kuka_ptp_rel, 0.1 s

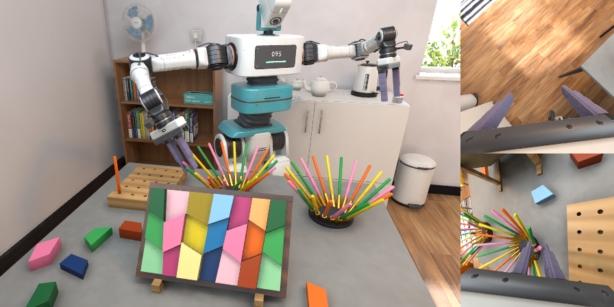R joints 111 100 -125 98 -69 57 -144, 400 -476 123, 35 37 -86, -64 -58 -51, 28. L joints 105 91 -86 119 -92 97 -133, 387 451 291, 24 9 -97, 34 -94 0, 128. Torso joints 379. Base. Camera 1362 -763 598, -84 38 -39, 41 91 1

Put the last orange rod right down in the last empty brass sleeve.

R: PTP_REL {A1 0.10, A2 0.59, A3 2.30, A4 0.22, A5 -2.13, A6 2.27, A7 1.55}
